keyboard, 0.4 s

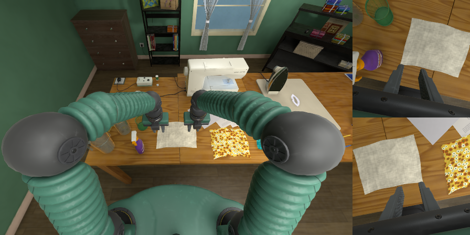R 89 627 366, 0 99 13, 100 0 3, 33. L -90 628 361, -1 99 13, 100 0 4, 33. Base. Head 0 55. Camera 1588, 0 82 57, 100 0 0

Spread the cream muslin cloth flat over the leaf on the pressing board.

R> a2 f92 w1 L> d1 f92 w2
